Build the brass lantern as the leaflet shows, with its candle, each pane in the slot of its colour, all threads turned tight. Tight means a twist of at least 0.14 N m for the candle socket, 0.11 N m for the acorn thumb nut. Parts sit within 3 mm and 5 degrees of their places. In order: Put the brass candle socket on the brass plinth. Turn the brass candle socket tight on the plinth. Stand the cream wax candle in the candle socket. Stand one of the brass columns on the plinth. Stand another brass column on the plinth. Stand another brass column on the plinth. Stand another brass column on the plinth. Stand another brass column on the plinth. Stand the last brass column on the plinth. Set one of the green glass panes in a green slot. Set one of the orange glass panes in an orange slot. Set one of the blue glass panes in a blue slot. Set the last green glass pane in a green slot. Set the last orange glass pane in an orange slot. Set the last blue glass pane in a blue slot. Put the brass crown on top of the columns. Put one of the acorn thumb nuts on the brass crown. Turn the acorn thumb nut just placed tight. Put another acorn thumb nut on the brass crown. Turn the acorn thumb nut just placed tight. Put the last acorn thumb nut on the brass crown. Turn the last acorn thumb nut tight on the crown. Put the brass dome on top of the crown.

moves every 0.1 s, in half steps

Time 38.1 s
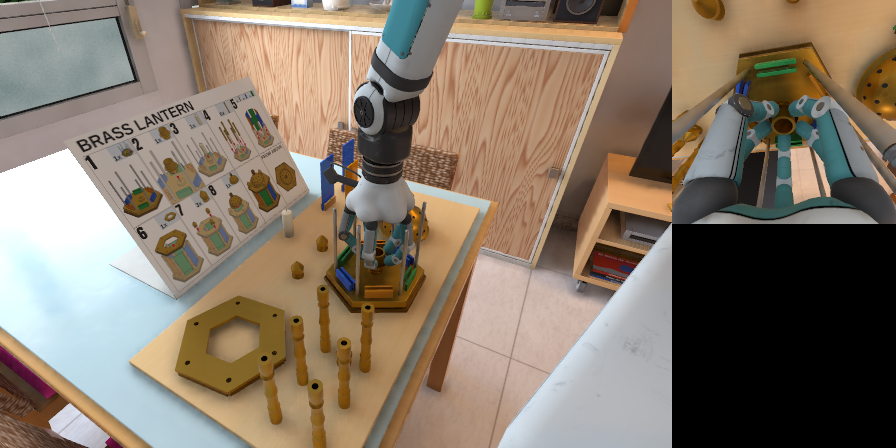C535 R516602375500600500600500506031t500476646i522493647m513519647r486520646l478492646e544451334

R501500498500394500500m501501500
R503500499500394500500t500500501i501500500r500500501
R502498501500392500500
R502498501499392502500
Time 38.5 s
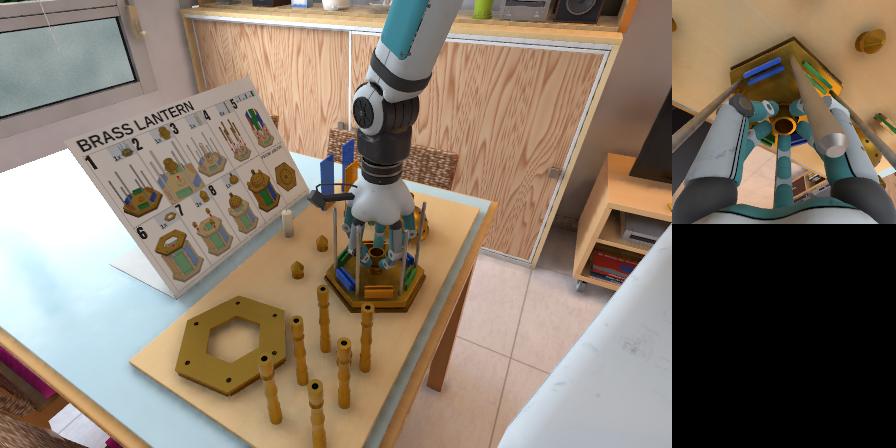C535 R516603375500600500565500576032t500476647i523493647m514520647r486520647l477492646e544451334

R503498499499394502500
R503498499500394500500
R503498499502392501500
R500498500502392501500
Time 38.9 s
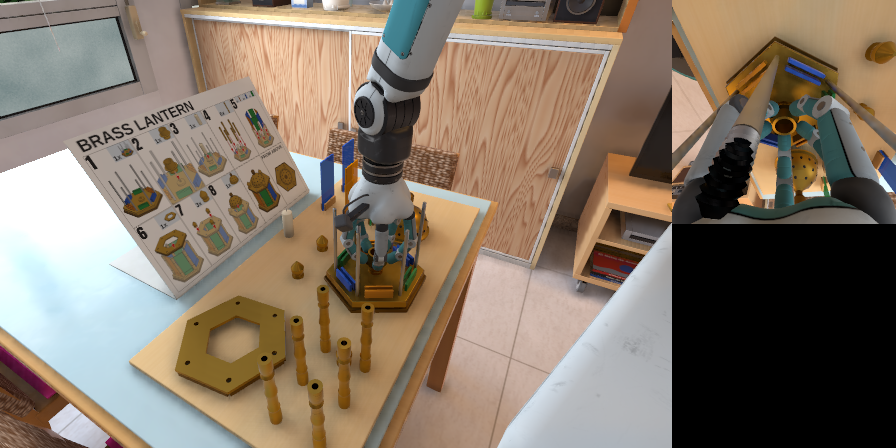C535 R516603375500600500492500600032t500476647i523493647m514520647r486520647l477492646e544451334

R503498499500394500500
R503498499500394500500
R503500499500394500500
R500498500500392500500
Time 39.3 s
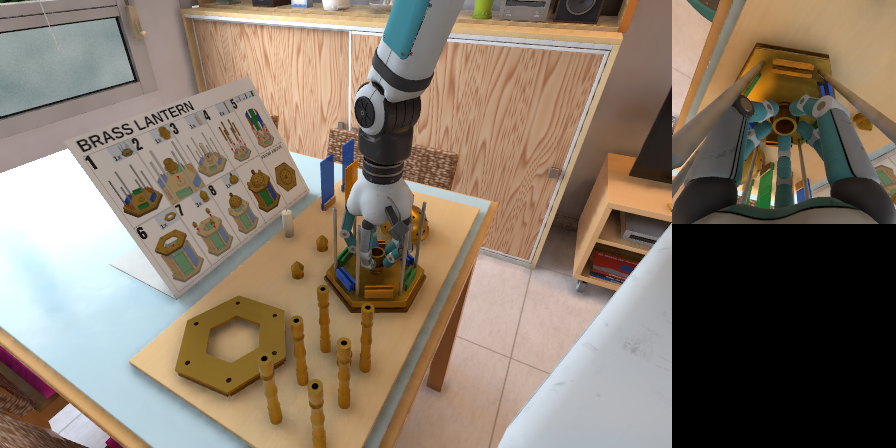C535 R516603375500600500430500572032t500476647i523493647m514520647r486520647l477492646e544451334

R500498500500392500500
R503498499500394500500
R503498499500394500500
R503498499502392501500
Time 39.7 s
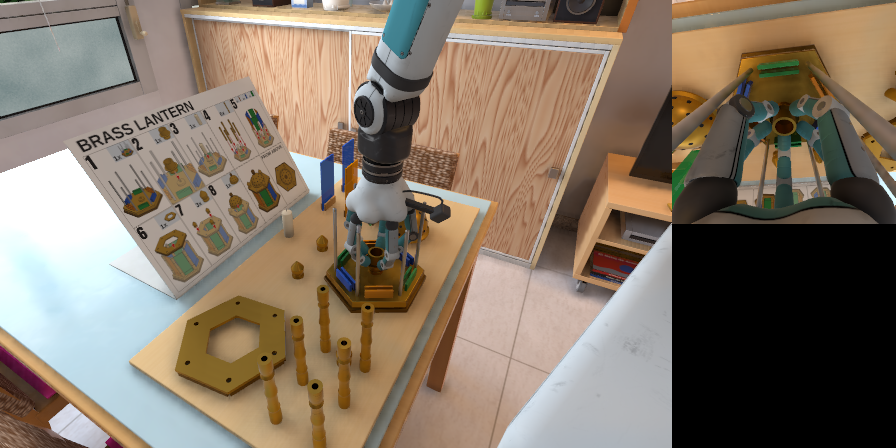C535 R516602375500600500400500490032t500476647i523493647m514520647r486520647l477492646e544451334

R500498500502392501500
R503500499500394500500
R503500499500394500500
R503498499500392500500
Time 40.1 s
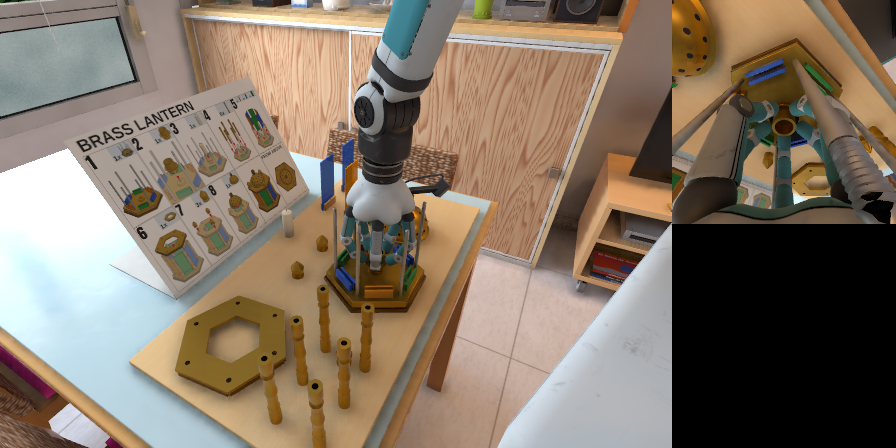C535 R516603375500600500437499422032t500476647i523493647m514520647r486520647l477492646e544451334

R501498498502392501500
R501498498502394501500t500501500i499500500r501499500
R503498499500394500500t500505500i495501500m498497500r503496500l503501501
R502498501500394500500t500506500m497496500r503495500l504502501
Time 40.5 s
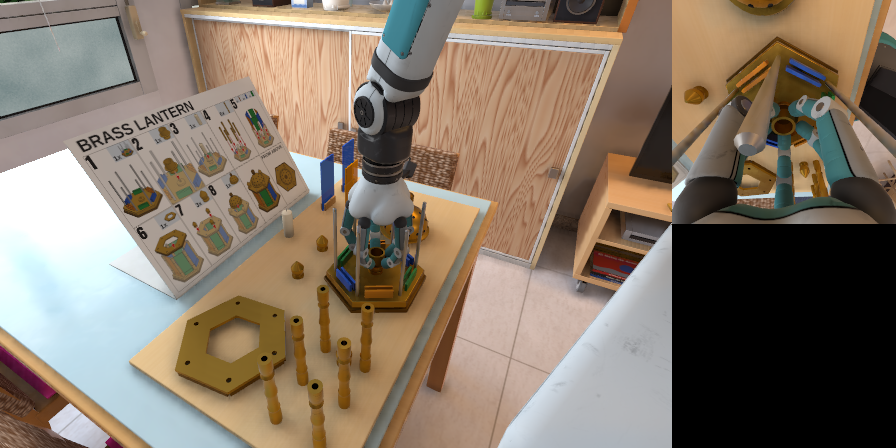C535 R516603375500600500502500400029t500478647i522493647m514519647r487519647l478492646e544451334

R502498501500420500500t500506499i494502499m497496500r503495499l504502500
R503498499500462500500t500500499i494502499m499498500r501499499l506502499
Rt500504498i496501498m498496498r504495497l505502498
Rt500508496i491503495m495492495r507491495l509503495
Rt500512494i487504492m492488492r510487492l514505492
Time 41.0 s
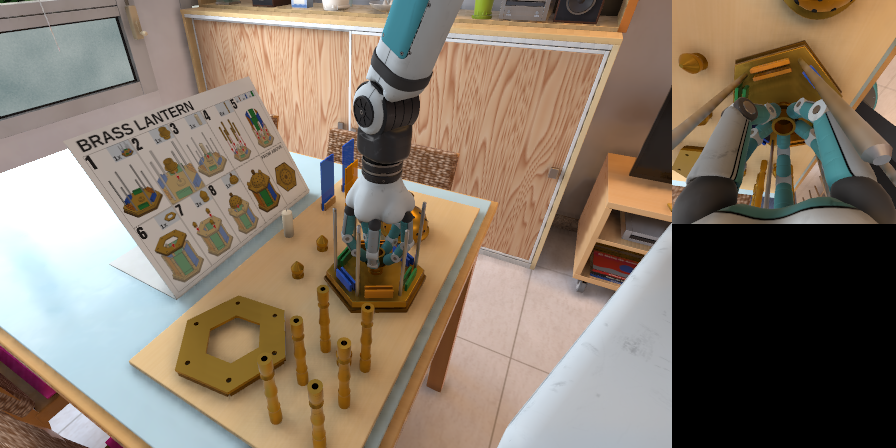C535 R516602375500600500537500407024t500480647i518494647m512517647r487516647l480493647e544451334

R501498498500528500500i486504493r510487492l514505492
R501498498500570500500i487504493r510488492
R503498499500598500500m491490493
R503498499500606500500t500511495l514503493
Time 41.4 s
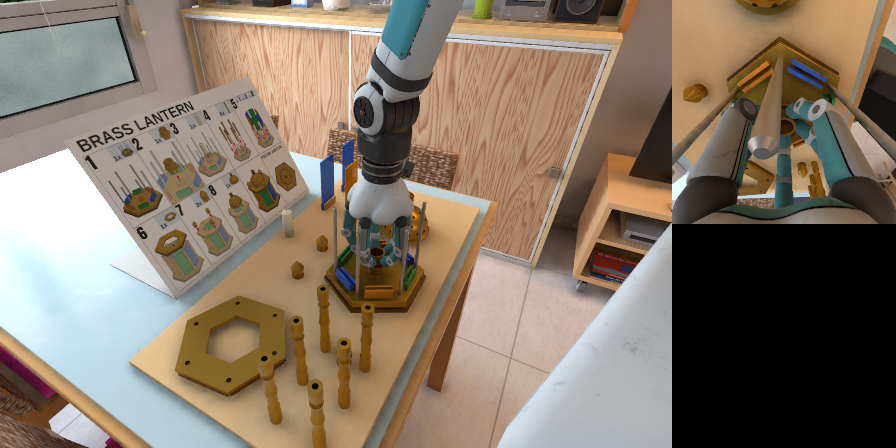C535 R516603375500600500495500400023t500481647i518493647m512516646r489516647l481494647e544451334

R503498499500608500500
R503498499500608500500
R503498499500608500500
R501498498500608500500
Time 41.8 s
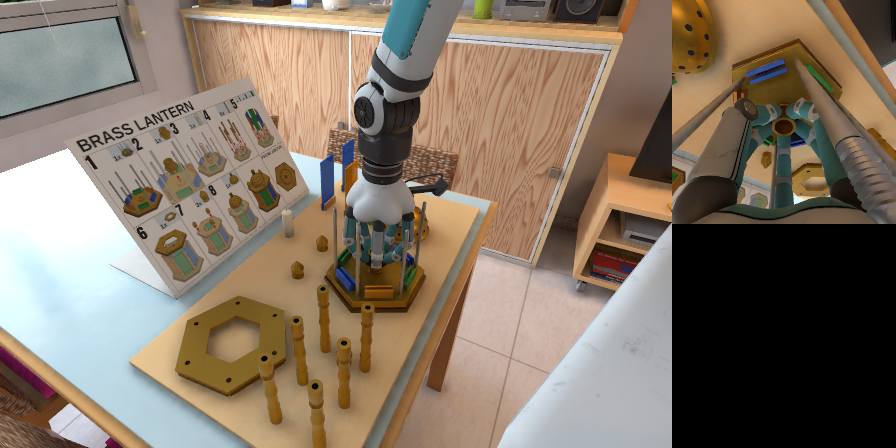C535 R516603375500600500425500434023t500481647i518494647m512516646r488516647l481494647e544451334

R501498498500606500500
R502498501500606500500i487506492l514502492
R502498501500608500500
R502498501500608500500
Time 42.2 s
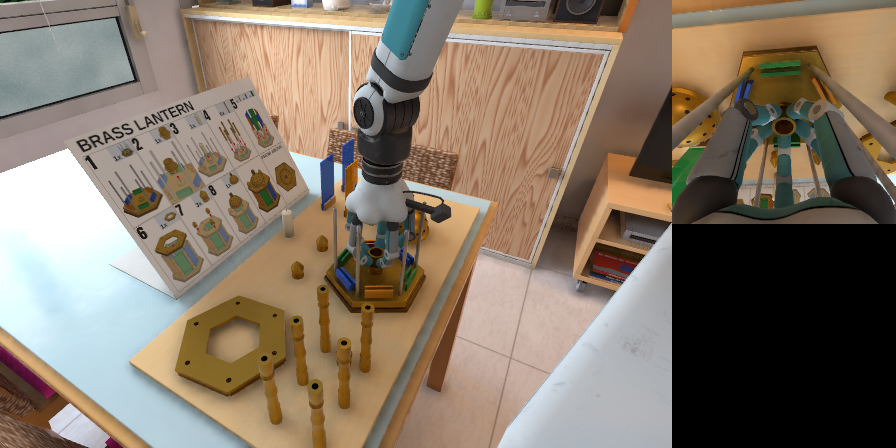C535 R516603375500600500400500507023t500481647i518494647m512516646r489516647l481494646e544451334

R502498501500608500500
R502498501499606502500
R502498501499606502500
R502498501500608500500
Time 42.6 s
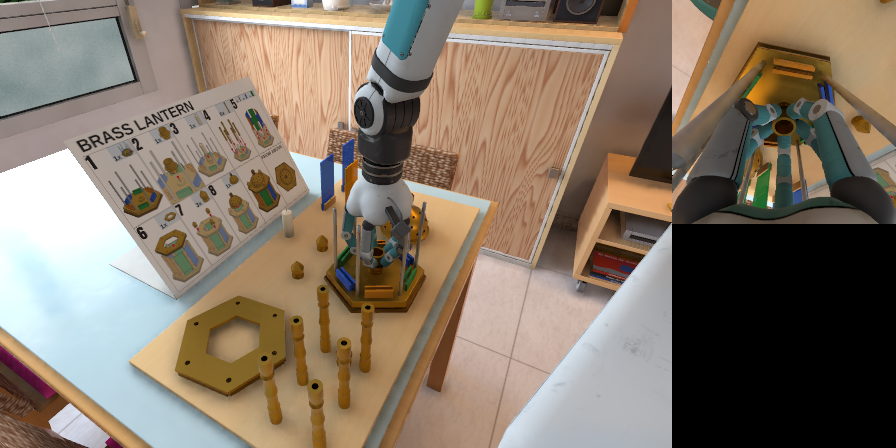C535 R516603375500600500435500576023t500481647i518494646m512516646r489516647l481494646e544451334

R502498501500608500500m490490493r508487492l514502493
R503498499500606500500
R503498499500606500500
R503498499500608500500
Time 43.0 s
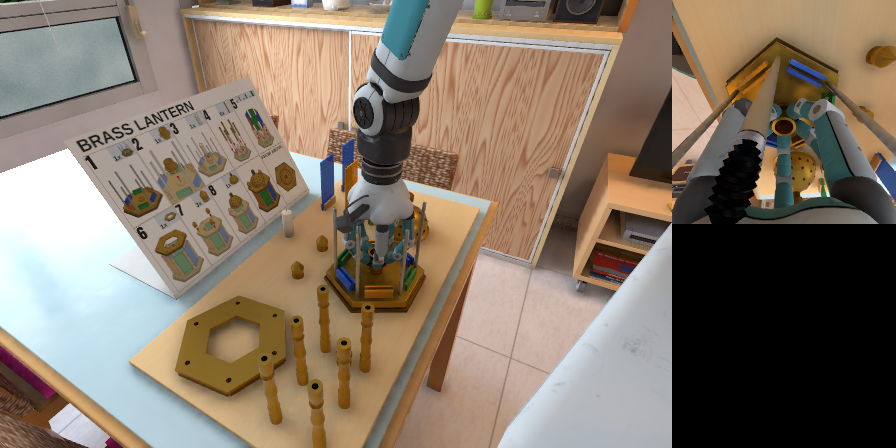C535 R516603375500600500499500600023t500481647i518494646m512516646r488516647l481494646e544451334

R503498499500608500500
R504498500500608500500
R504498500500606500500
R503498499500606500500
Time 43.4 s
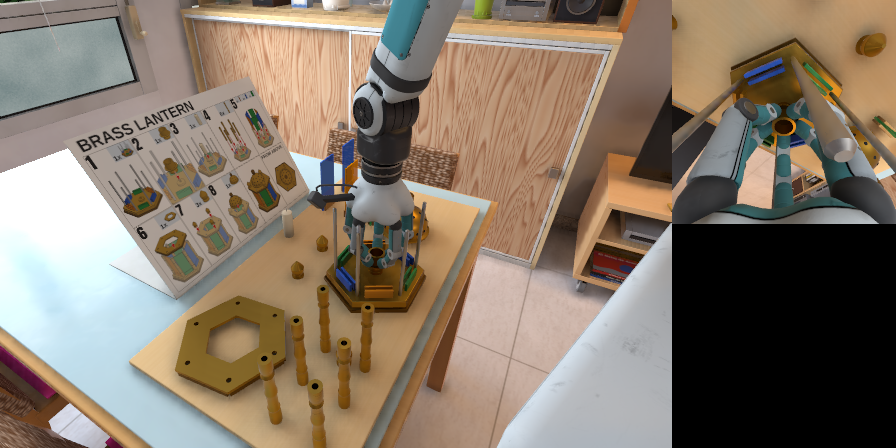C535 R516603375500600500578500563023t500481647i518494646m512516646r488516647l481493646e544451334

R503498499500608500500
R503498499500608500500t500506497i493503496m495495496r505493496l508501496
R503498499500608500500t500501500i499500500m499499500r501499500l501500500
R503498499500606500500t500499500i501500500m500501500r500501500l499500500
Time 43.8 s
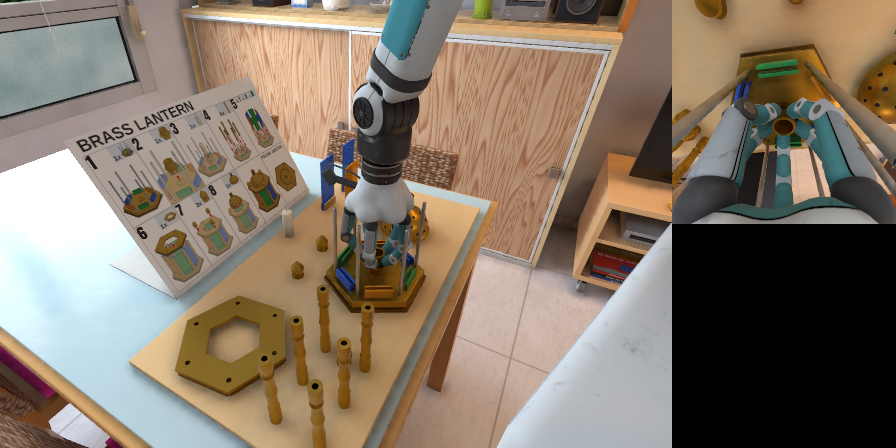C535 R516603375500600500599500488024t500480647i519494647m512517646r488516647l480493647e544451334

R503498499500606500500m500501500
R503500499500582500500t500499499i501500499m500501499r499500499l500499499
R503498499500502500500r499500499l500499499
R503498499500428500500t500497500i503500500m502503500r497502500l497498500
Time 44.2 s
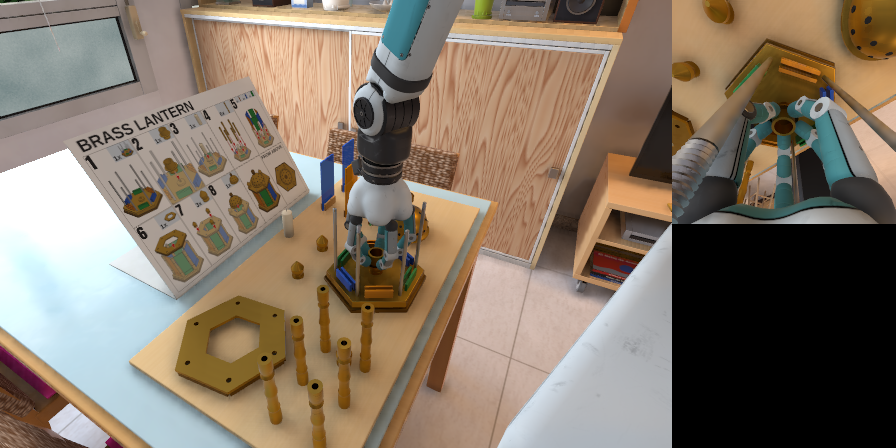C535 R516603375500600500584500445027t500478647i520493646m512518646r487517647l479492646e544451334

R503498499502398501500t500497500m502502500
R501498498502392501500t500498500m501501500r499502500
R500498500500392500500l500501500
R500498500500394500500
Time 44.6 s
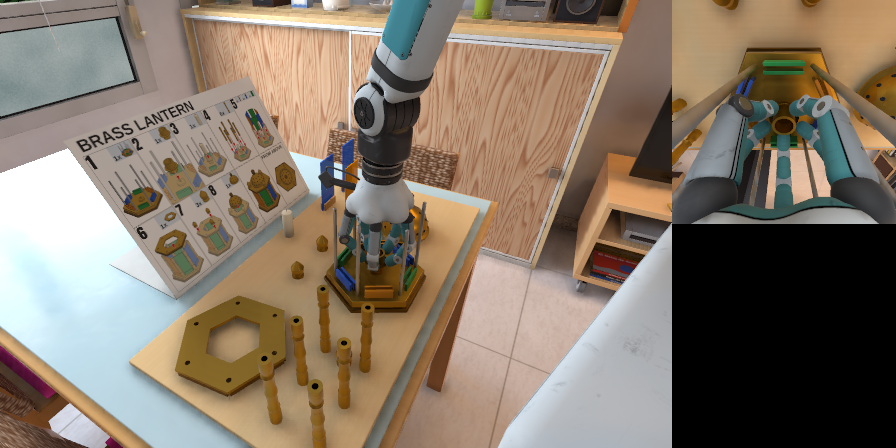C535 R516603375500600500598500520032t500476647i523493647m514519646r485519647l476491647e544451334

R503500499500394500500m500500501
R503498499500392500500
R503498499500392500500
R500498500500394500500
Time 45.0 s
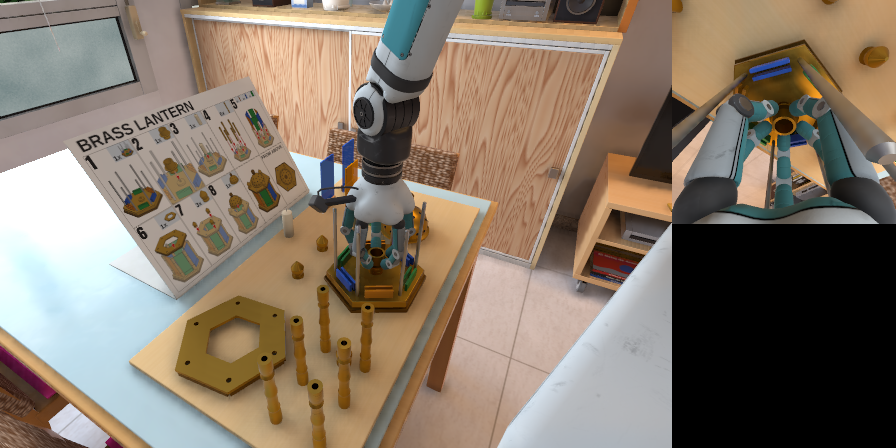C535 R516603375500600500562500578032t500476647i523493647m514520647r485520647l477492647e544451334

R501498498500394500500
R503498499500392500500
R503498499500392500500
R502500501500394500500
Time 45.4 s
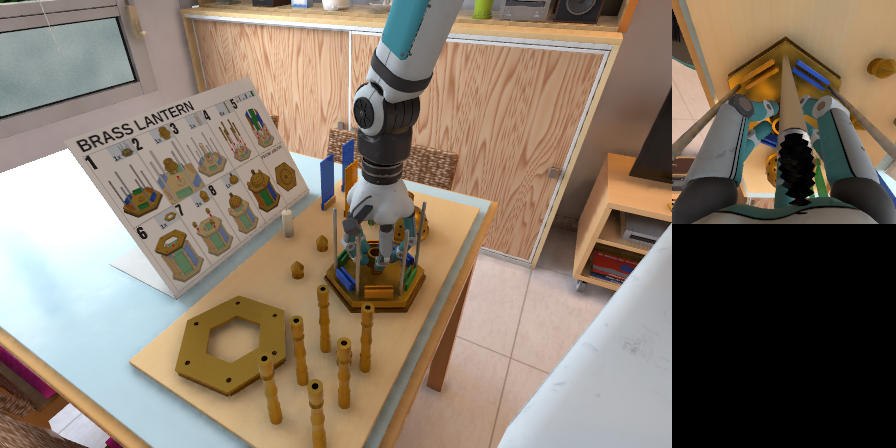C535 R516603375500600500478500598032t500476647i523493647m514520647r485520647l477492647e544451334

R502500501500394500500
R503498499500394500500
R501498498500392500500
R501498498500392500500
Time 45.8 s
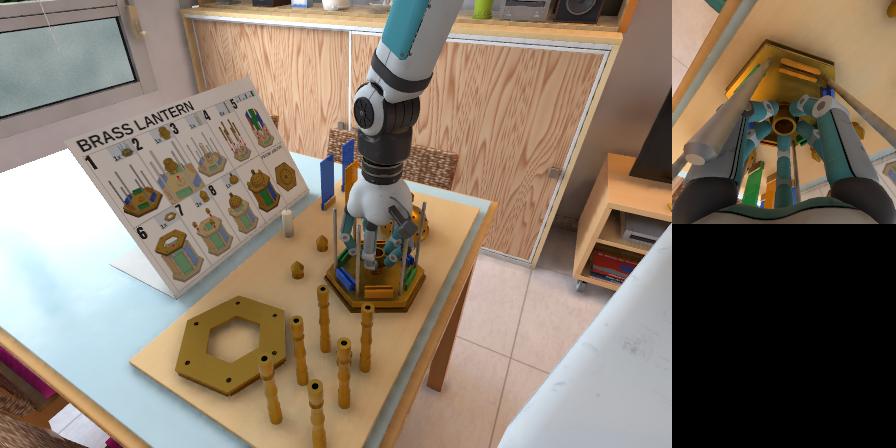C535 R516603375500600500415500553032t500476647i523493647m514520647r485520647l477492647e544451334

R503498499500394500500
R503498499500394500500
R502498501500392500500
R500498500502392501500
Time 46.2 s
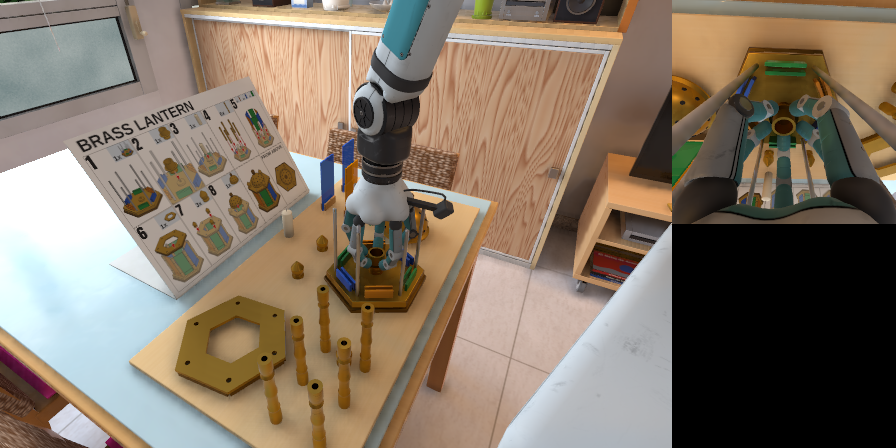C535 R516603375500600500403500476032t500476647i523493647m514520647r485520647l477492647e544451334

R503500499502394501500
R503500499500394500500
R503498499500392500500
R501498498500392500500
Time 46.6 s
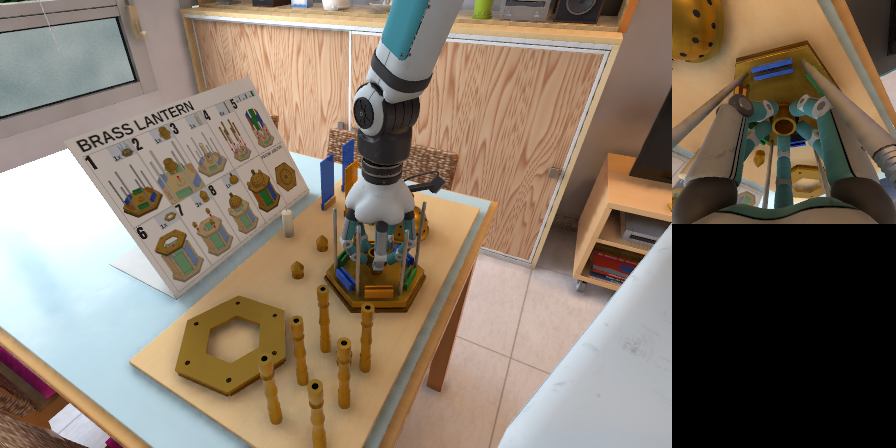C535 R516603375500600500440500420032t500476647i523493647m514520647r485520647l477492647e544451334

R503498499500394500500t500502500i498500500m499498500r501499500l501500500
R502498501500394500500t500506500i495501500m497495500r503496500l505502500
R502498501502396501500
R501498498502428501500t500506500i495502500m496495500r503496500l505502500
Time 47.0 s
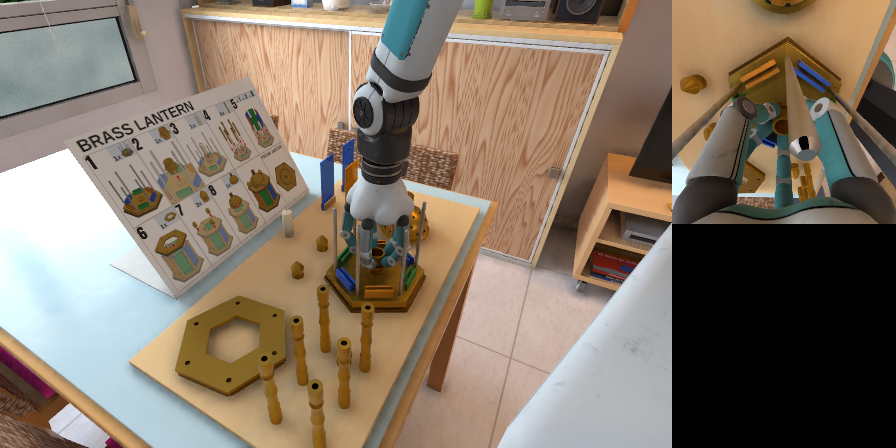C535 R516603375500600500515500401027t500479647i520493647m513517647r487518647l479493647e544451334

R501498498500470500500t500502499i498501499m498497498r502499499l502501499
Rt500506496i493502496m495493495r505495496l506502496
Rt500510494i488504493m492489492r508491493l511504493
Rt500512494i485504492m491487492r509489493l513505493
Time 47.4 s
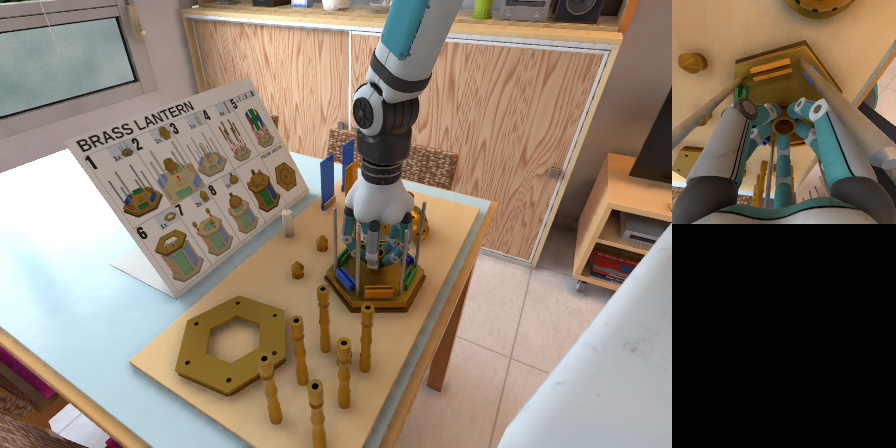C535 R516603375500600500537500407024t500480647i519494647m512516647r487516646l481494646e544451334

Rm491487492
R503498499500516500500t500510495
R503498499500556500500
R503498499500590500500i487504493
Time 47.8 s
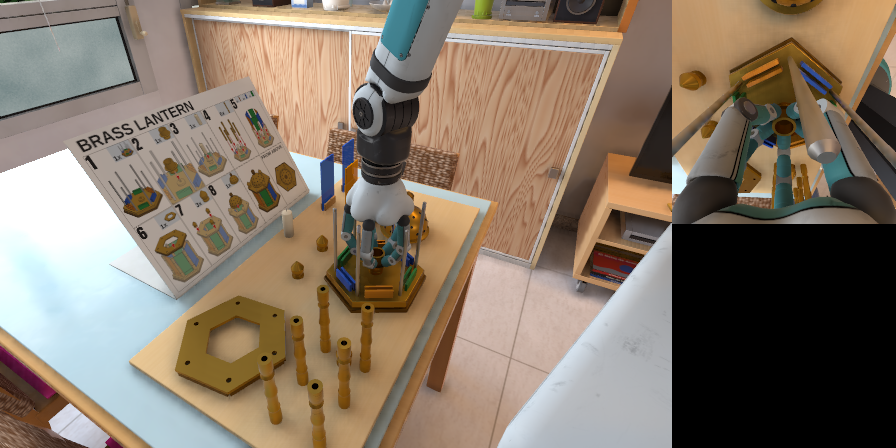C535 R516603375500600500511500401023t500481647i518493646m512516647r488516646l481495646e544451334

R501498498500602500500
R501498498500604500500
R501498498500604500500i487505493l513502494
R501498498500604500500m489489493
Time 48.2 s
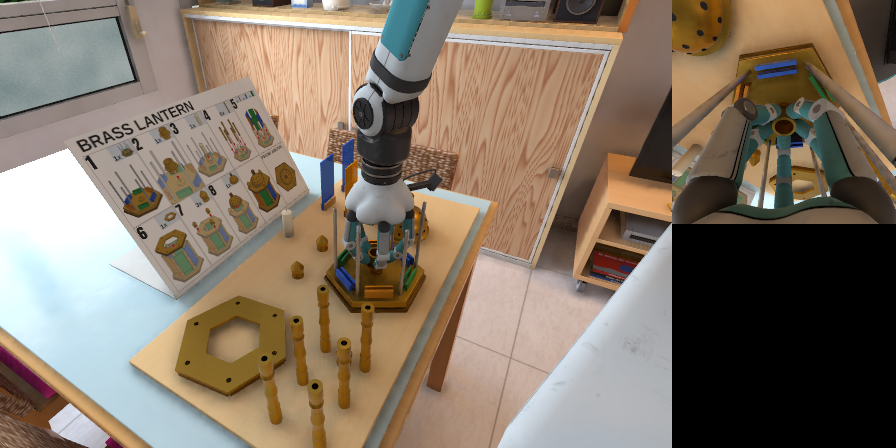C535 R516603375500600500439500421023t500480647i518493646m513515647r488516646l481494646e544451334

R501498498500604500500
R503498499500604500500
R503498499499604502500
R501498498499604502500
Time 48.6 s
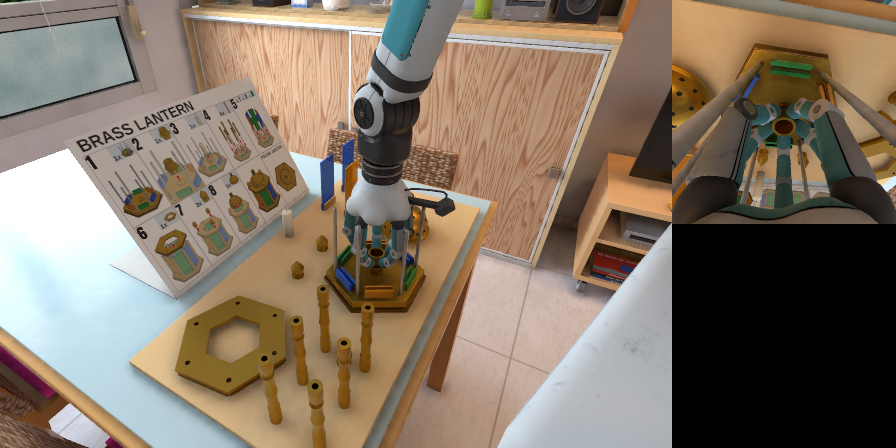C535 R516603375500600500401500486023t500480647i518494646m512516647r488516646l481494646e544451334

R500498500500604500500
R500498500500604500500
R500498500500604500500
R502498501500604500500
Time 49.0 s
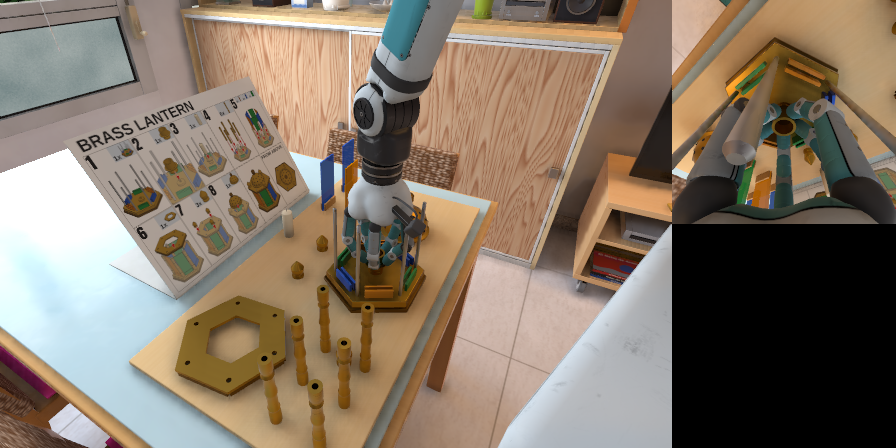C535 R516603375500600500419500559023t500480647i518494646m512516647r488516646l481494646e544451334

R503498499500604500500
R503498499500604500500
R502498501500604500500
R502498501500604500500
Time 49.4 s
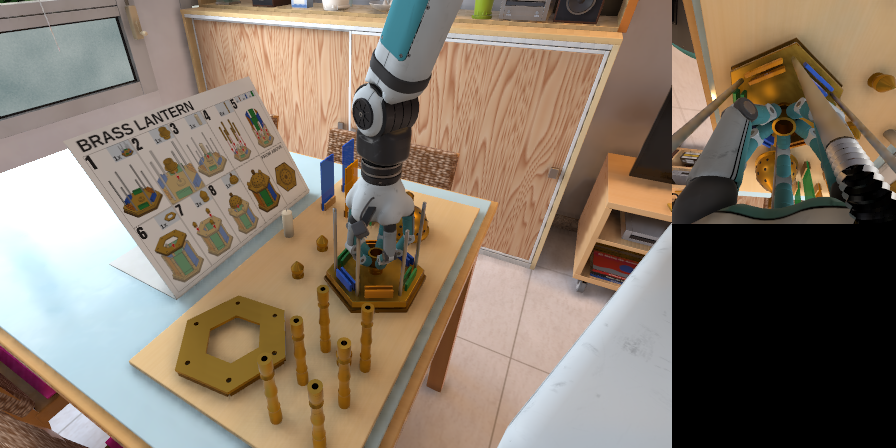C535 R516603375500600500484500599023t500480647i518494646m512516647r488516646l481494646e544451334

R503498499500606500500
R503498499500606500500
R503498499500604500500
R503498499502604501500i488508493m487490492r506488494l514500493
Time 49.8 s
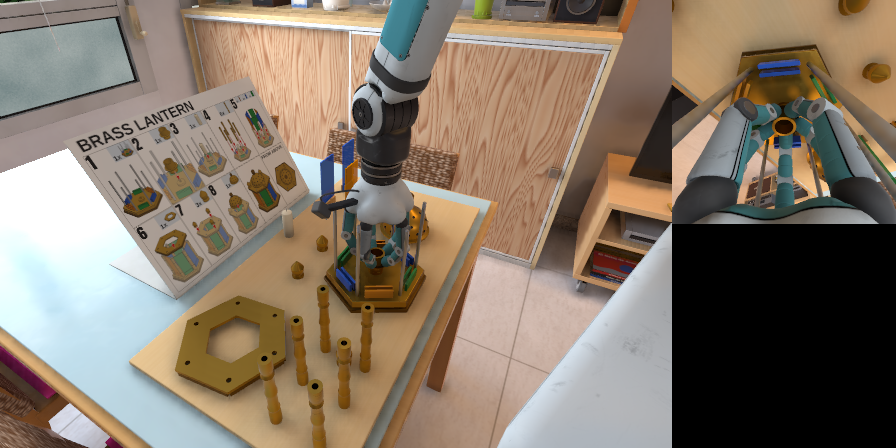C535 R516603375500600500557500582023t500481647i517490646m515514647r491517646l481497646e544451335

R503498499502604501500i489510493m485492492r504487494l515497493
R503498499499606502500
R502498501499606502500i490515493m483493491r499485494l515495493
R503498499500602500500t500510495i493517494r496482494l516494493
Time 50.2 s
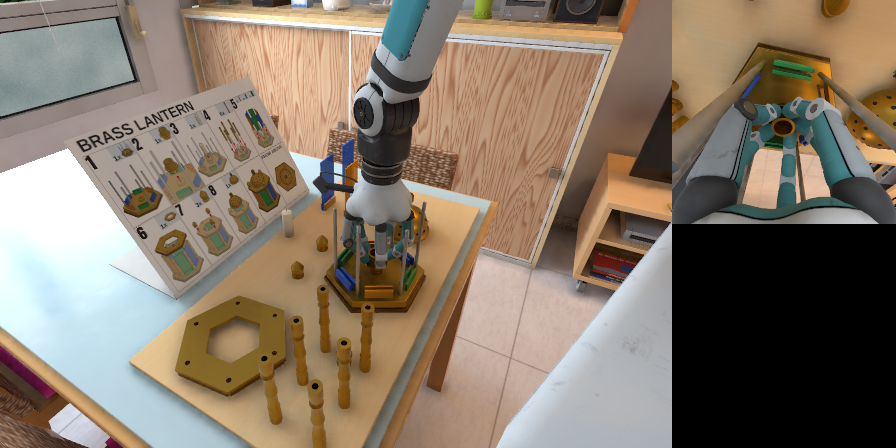C535 R516603375500600500598500520022t500481647i515490646m515511646r495520646l479500646e544451335

R504498497500590500500i493515494m482497493r494481494l518491493
R504498497500572500500
R502498496500550500500
R500498496500534500500i492510494m484498494l519493491
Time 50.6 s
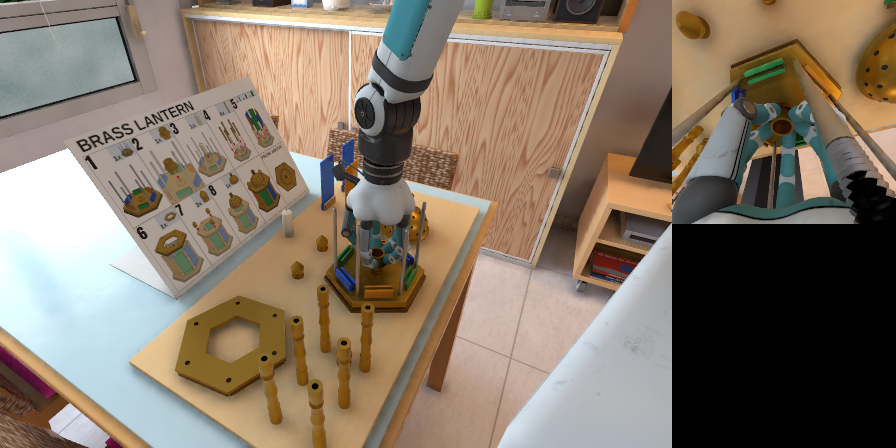C535 R517603375500600500597500475022t500479647i518498646m512513646r493518646l479497647e544451335

R500498496500530500500t501511494i491504495
R498498499500528500500
R500498500500526500500t501512494i488504494r498485494
R501498498500534500500m487494494l515499493
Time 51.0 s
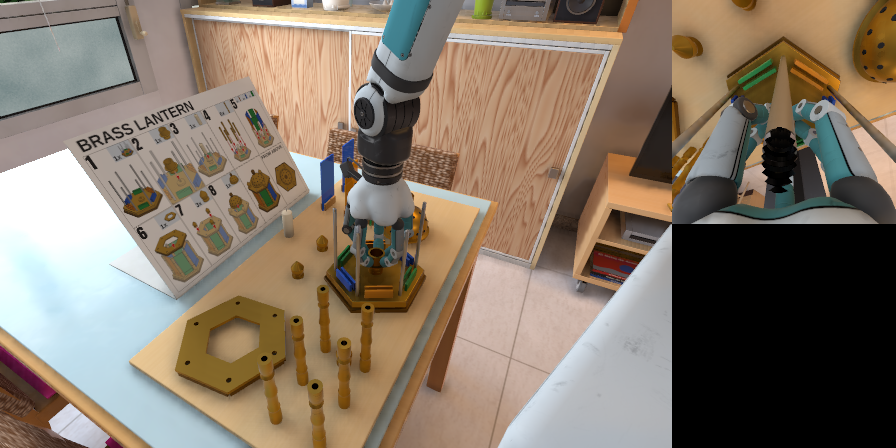C535 R516603375500600500590500457022t500480647i518496646m511515646r491517646l481492646e544451334

R501498498500554500500
R499498497500558500500
R500500500500536500500t501512494i488508493m491492494l516497492
Rm491490493r502487493l516497492
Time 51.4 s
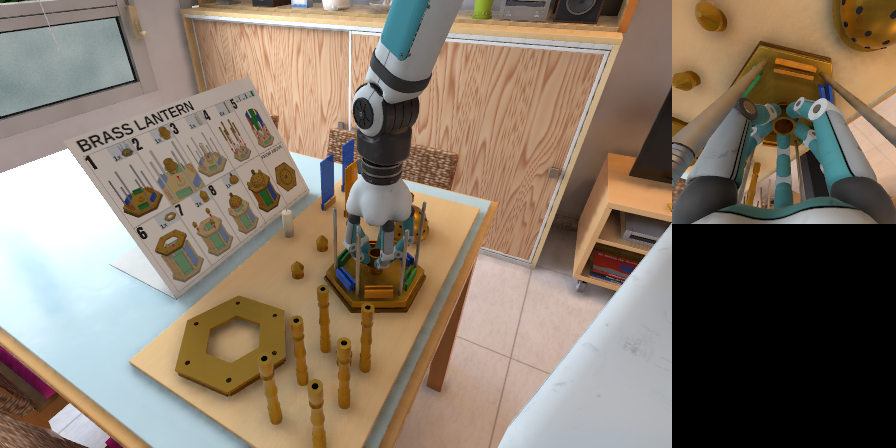C535 R516603375500600500574500432023t500481647i518493647m509517647r488516646l483491646e544451334

Rt501511495r502486493l513502493
hold
Rt500506497i492506496m494493496r502492496l508502496
Rt500501499i499501499m499499499r500498499l502500499
Rt500499500i501500500m500501500r499500500l500499500
Rt500499500i501500500r499500500l500499500
Rt500499500i501500500m500501500r499500500l500499500
Rt500499500i501500500r499500500l499499500
Rt500497500i503500500m502502500r498502500l497499500
Rr498502500
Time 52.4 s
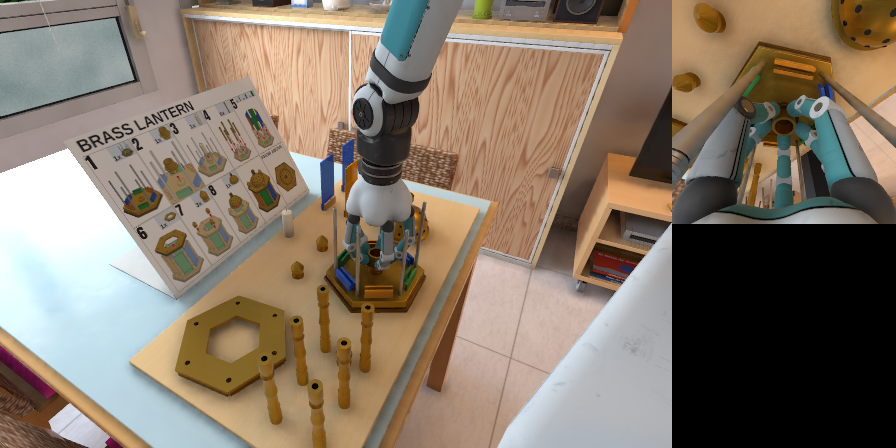C535 R516603375500600500573500432028t500478647i521492647m511519647r487518647l480490646e544451334

hold
Rm502501500l499501500
Rm502500500l499502500
Rl499502500
Ri500501500
Rm500499500l499501500
hold
R503492499
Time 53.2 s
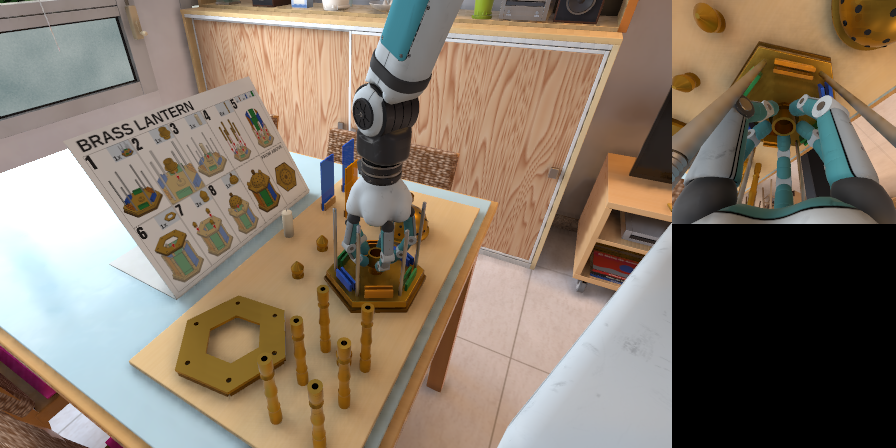C535 R516603375500600500573500432032t500476647i523493647m514520647r485520647l477492647e544451335

R503480499m500500499
R503458499
R501428498
R501402498
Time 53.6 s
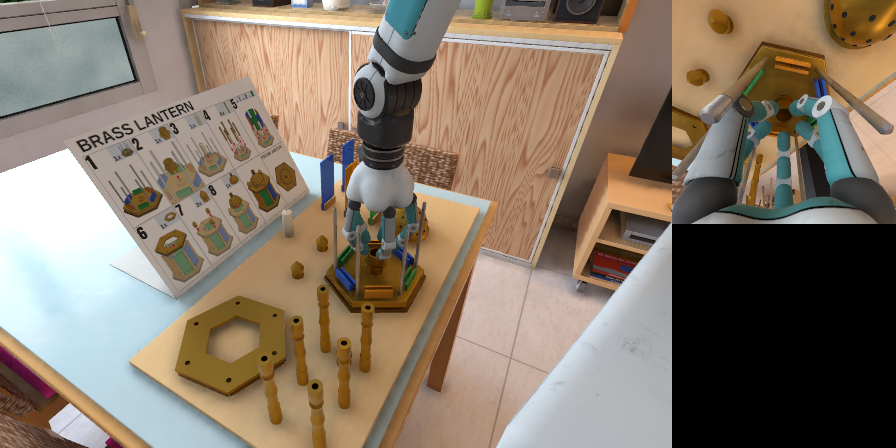C535 R516597375500600500573500432032t500476647i523493647m514520646r485520647l477492647e548446329

R503388499
R497386505
R481394519500496500500
R458420536500492500500
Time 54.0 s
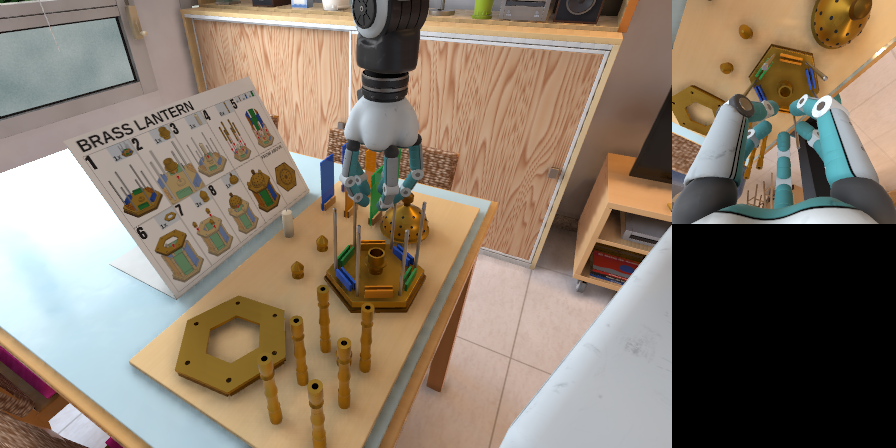C535 R515573376500600501573501432032t500476647i523493647m514520646r485520647l477492647e556437316

R434470555498490499500
R417510569498490499500
R410530574500488500500
R411530572499488502500
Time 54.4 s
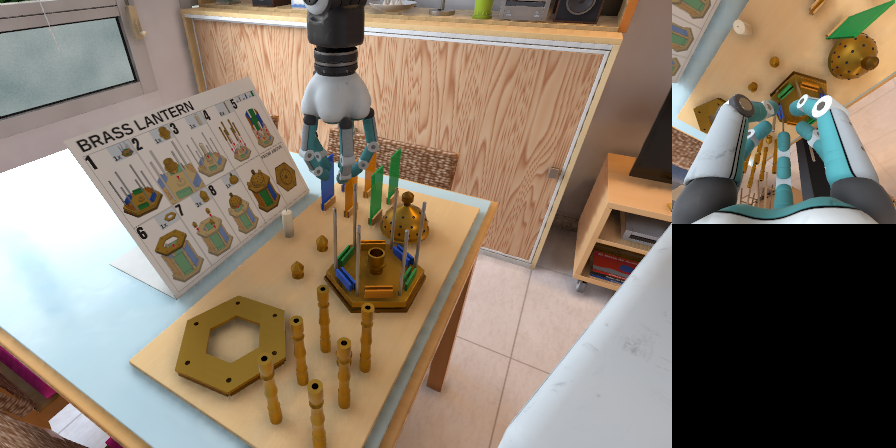C535 R497570390500600500579500438032t500476647i523493647m514520646r485520647l477492647e547445326

R412530570499488502500
R415536568502488501500
R423552563502490501500
R440570552501492503500
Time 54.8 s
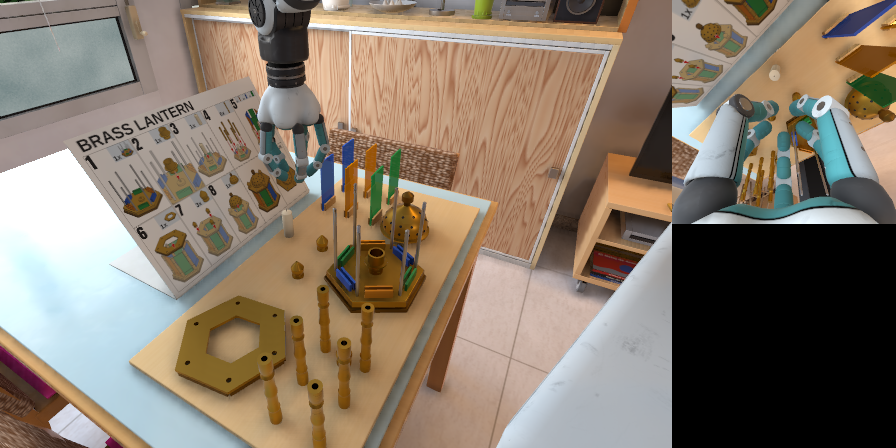C535 R479578405501600499584499445032t500476647i523493647m514520646r485520647l477492647e534461339

R466588529
R487588511
R499568502504500502500
R502540501
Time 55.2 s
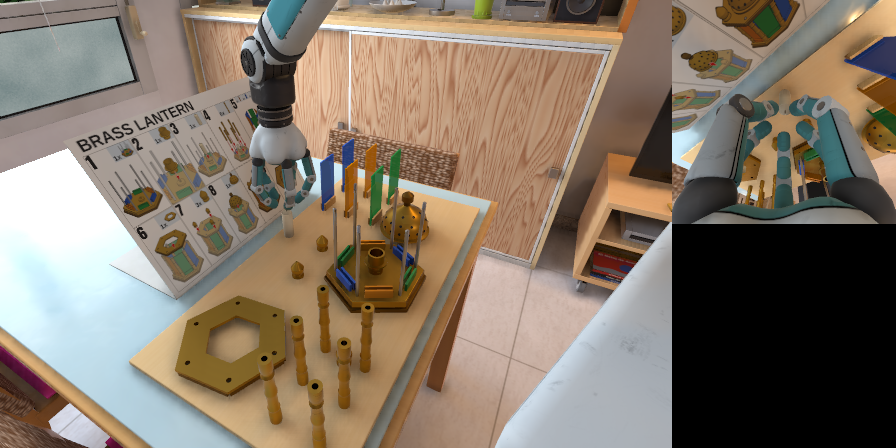C535 R474596409500600499585499447032t500476647i523493647m514520646r485520647l477492647e528474345

R503516499
hold
hold
hold
hold
